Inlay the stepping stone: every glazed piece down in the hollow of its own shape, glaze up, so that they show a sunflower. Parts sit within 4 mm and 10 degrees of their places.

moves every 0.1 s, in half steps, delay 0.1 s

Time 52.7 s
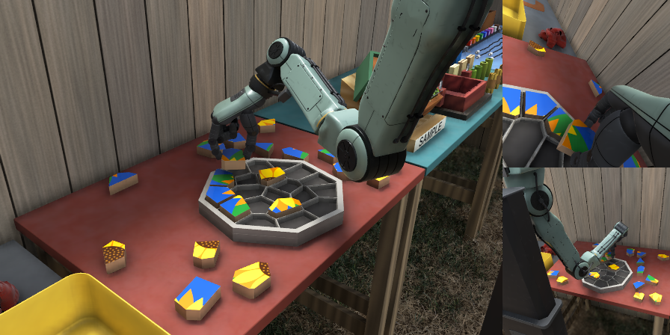C528 R495629512499600500400499490030t519522649i520587650m508554576r487551568e556593441

R573508546499466497500
R549506531499476497500
R525502516499488497500
R510500504
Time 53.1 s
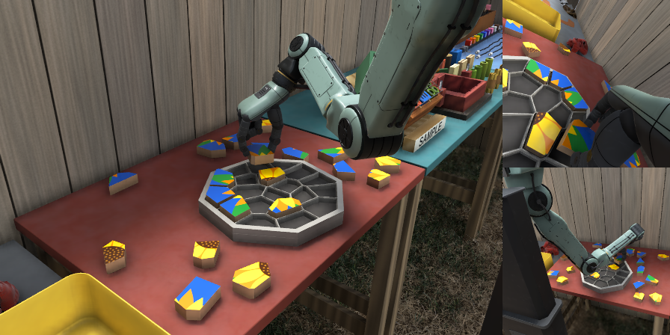C528 R509630521499600500405499468030t519522649i520587650m508554576r487551568e558589453

hold
R500498500
hold
hold
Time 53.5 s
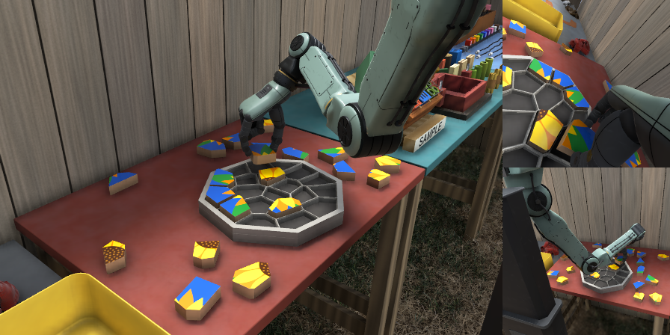C528 R510630521499600500405499468030t519522649i520587650m508554576r487551568e558588454

R498504499
R497510498
R497516498
R498520499
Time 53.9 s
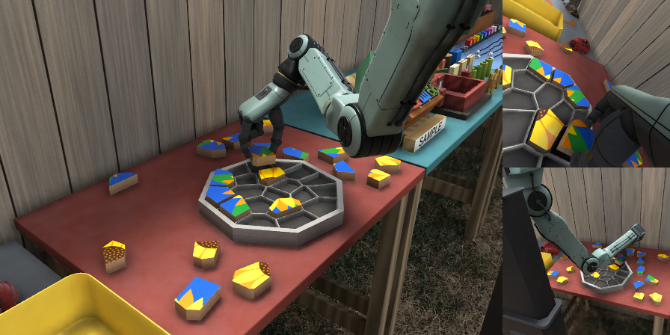C528 R509632521500600500405500468030t519522649i520587650m508554576r487551568e558588454

R500518500
R502516501
R500514500
R500512500
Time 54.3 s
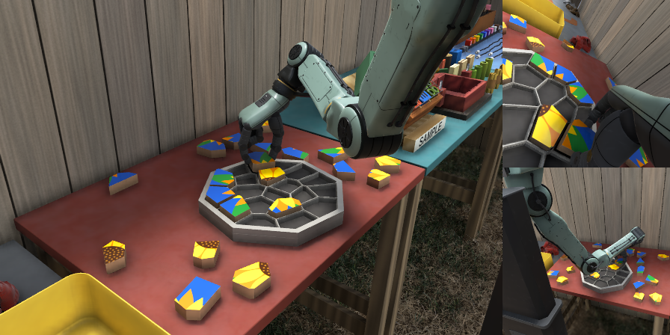C528 R509636521500600500405500468030t519522649i520587650m508554576r487551568e558589453

R501508498
R501506498
hold
R500500500
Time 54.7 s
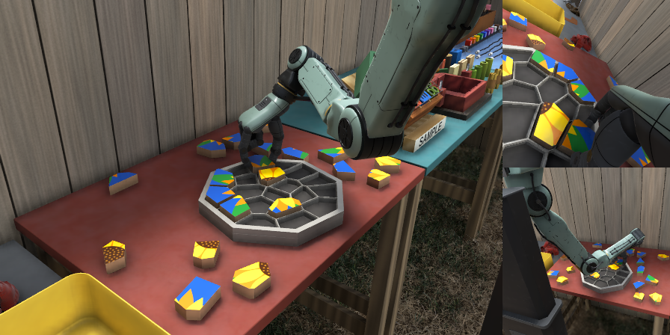C528 R509638521500600500405500468030t519522649i520587650m508554576r487551568e558589453

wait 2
R500500500t501511498i501489498
R500502500t500502500i500498500
Rt500499500i500501500
hold
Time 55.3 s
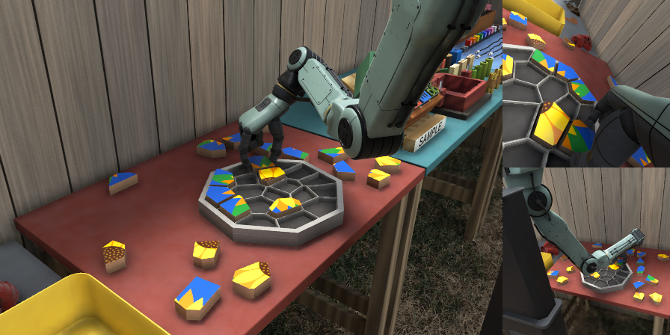C528 R509639521500600500405500468031t519520649i520588650m508554576r487551568e558589453

Rt500499500i500501500
hold
R500494500t500496500i500504500
R500486500501502498500t500495500i500507500m500499505r500498505
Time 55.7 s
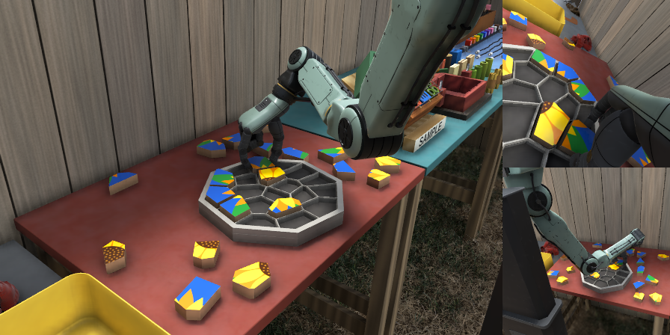C528 R509639521500600500405500468034t519519649i520590650m508554576r487551568e558589453

R500478500501504498500t500496500m500500507r500499506
R501476503498510499500t500499500m500500507r500499506
R501482513500522500500m500500507r500499507
R500490522500536500500m500499506
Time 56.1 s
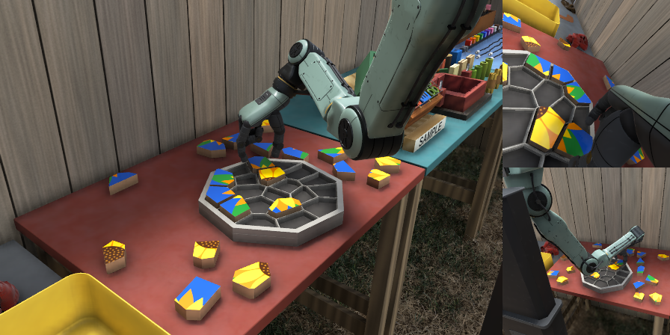C528 R509634522500600500403500474041t519515649i520596650m508553584r487549574e558589453

R503494525500548500500r500499504
R503494528500554500500r500500502
R502494530500554500500m500500501
R502494530502554501500
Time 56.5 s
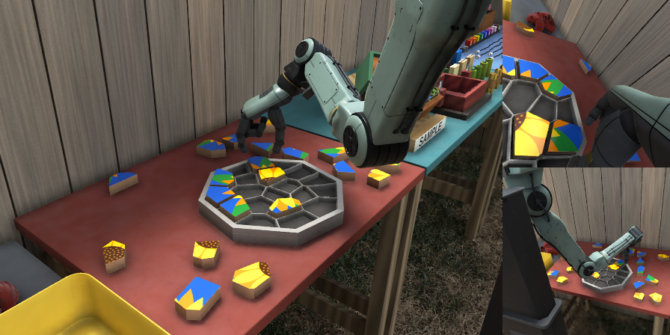C528 R510633528501600499401501511040t519515649i520596650m508552589r487548579e560591449

R501494532503556499500
R502496530501556498500
R502498530502556501500
R502500530502556501500
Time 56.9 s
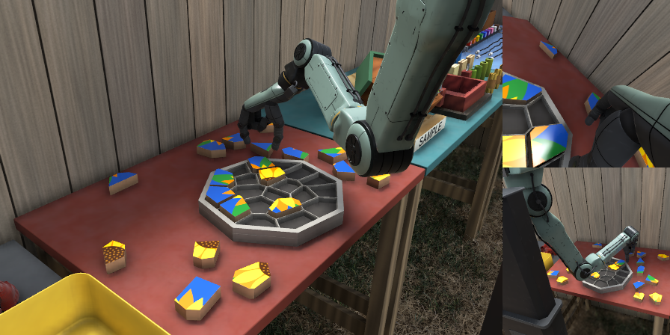C528 R510631535500600499414501551040t519515649i520596650m508552589r487548580e561593444

R502498530501554498500
R501498532501554498500
R501502532503556499500
R502504530503556499500
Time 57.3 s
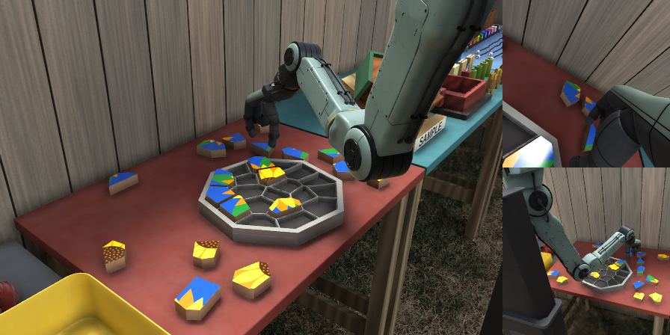C528 R511631542500600499443501582040t519515649i520596650m508552589r487548580e559594441

R502508530501556498500
R502514530501554498500
R501520532501554498500
R501526532501556498500
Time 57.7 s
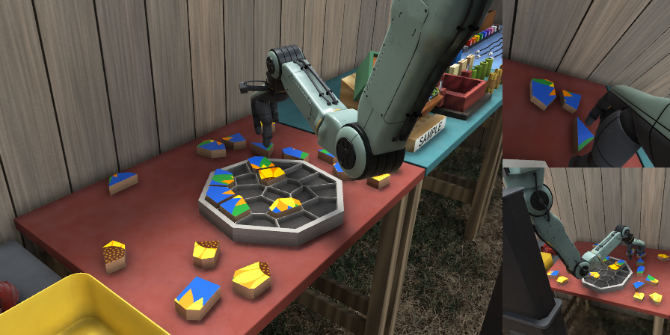C528 R512634548500600499482501598040t519515649i520596650m508552589r487548580e556593442

R501524532501556498500
R501520529501554498500
R502512527501548498500
R502506523500542500500
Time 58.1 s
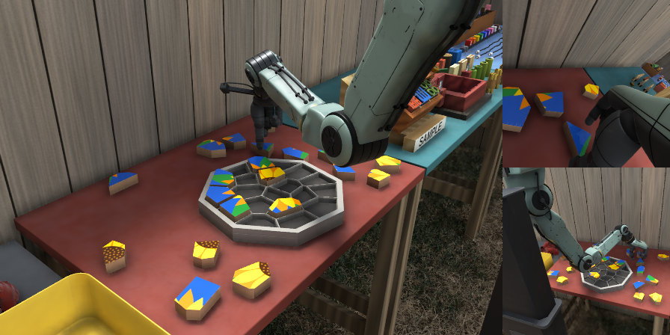C528 R512638555500600499524501597040t519515649i520596650m508552589r487548580e550590448

R500502514500528500500
R500500507501514498500
hold
hold
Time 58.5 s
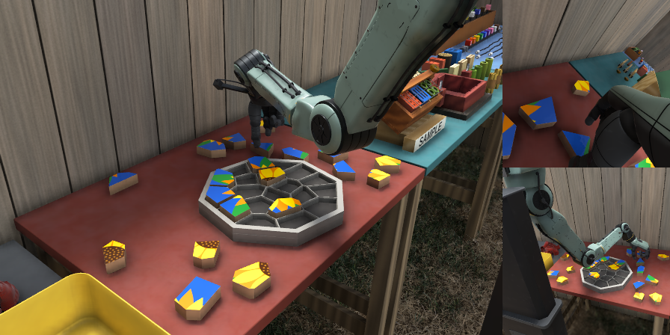C528 R512639558500600500541500591040t519515649i520596650m508552589r487548580e546586453

R501506498500500500500t500502500i500498500
R501512498500502500500t500505500i500495500
R501518498
R501522498500502500500t500504500i500495500
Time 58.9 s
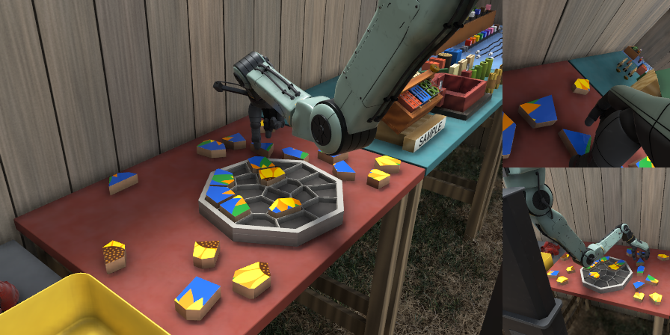C528 R513641558500600500542500591036t519518649i520593650m508552589r487548580e546586453

R501520498t500504500i500495500
R500514500t500504500i500495500
R500508500t500504500i500495500
Rt500504500i500495500
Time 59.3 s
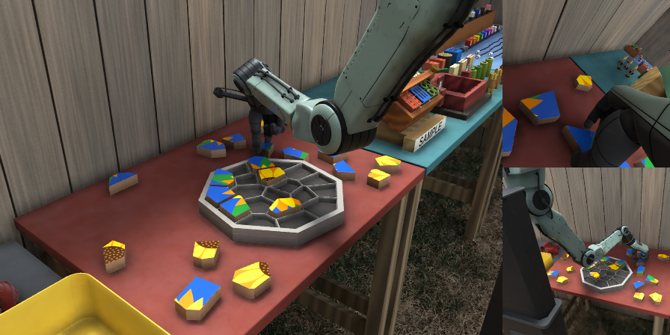C528 R513644558500600500543500590028t519523649i520587650m508552589r487548580e546586453

Rt500504500i500495500
Rt500504500i500495500
Rt500505500i500495500
Rt500505500i500494500
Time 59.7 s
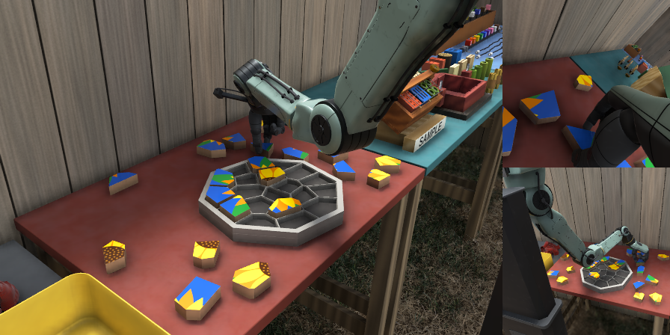C528 R513645558500600500543500590021t519527649i520582650m508552589r487548580e546586453

Rt500503499i500497499
Rt501508498i501492498m500500498r500500498
Rt501514497i502486496m500499496r500500496
Rt501516496i502484496
Rt501517496i502484496m500500496r500500496
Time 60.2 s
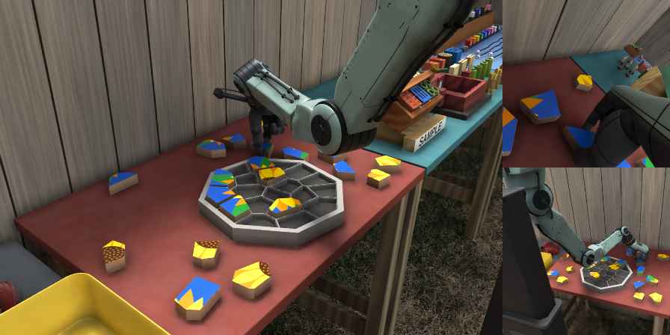C528 R513645558500600500543500590018t519529649i520580650m508552587r487548577e546586453

Rt502517496i503483496m500500496r500500497
Rt502517496i503483495m500500496r500500497
R500498500t502518496m500500496r500501497
R500494500i502483495m500500496r500501497
